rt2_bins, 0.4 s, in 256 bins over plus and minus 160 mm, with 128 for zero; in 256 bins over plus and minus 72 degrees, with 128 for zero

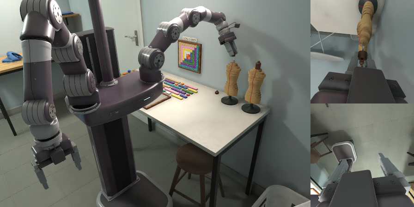R 307 -400 1006, 0 0 -100, 0 -100 0, 94. L 192 721 1086, 57 -7 -82, 13 99 1, 26. Base. Camera 888 -491 1514, -67 56 -49, 66 75 -6

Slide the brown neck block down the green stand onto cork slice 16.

0 128 128 128 128 128 128 0 135 127 120 128 128 128 212 128 128 128
